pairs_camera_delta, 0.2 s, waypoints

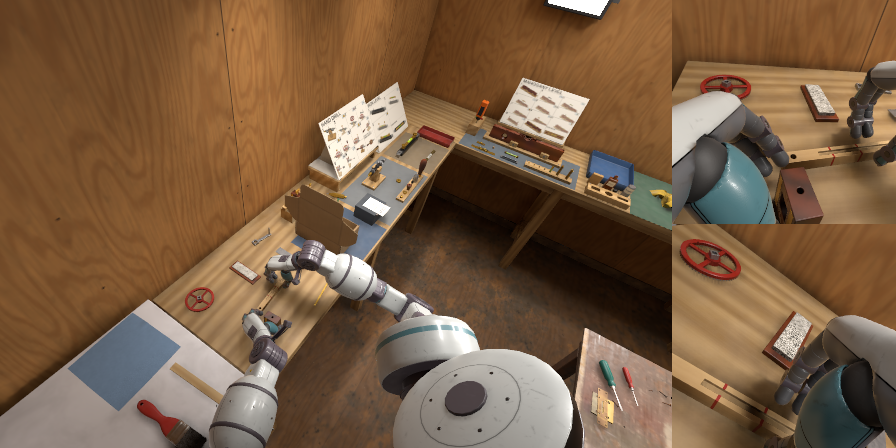R -225 226 1363, -13 69 71, -88 -41 23, 34, tips 21 31 153, 30 85 155, 6 85 154. L -236 345 1224, 21 15 96, 88 40 -26, 72, tips 22 -12 153, 30 -104 155, 6 -104 154. Base. Camera 1191, 11 -69 -72

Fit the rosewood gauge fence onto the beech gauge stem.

R: position x=+0 y=+7 z=+7 rotation rx=+0.0 ry=-0.1 rz=+0.1 grip=-1 thumb thumb_x=+0 thumb_y=+0 thumb_z=+0 index index_x=+0 index_y=+0 index_z=+0 middle middle_x=+0 middle_y=+0 middle_z=+0 | L: position x=+3 y=+2 z=+13 rotation rx=+0.1 ry=-0.2 rz=-0.1 grip=+1 thumb thumb_x=+0 thumb_y=+0 thumb_z=+0 index index_x=+0 index_y=+0 index_z=+0 middle middle_x=+0 middle_y=+0 middle_z=+0 | base forward=+0 left=+0 turn_left=+0.0
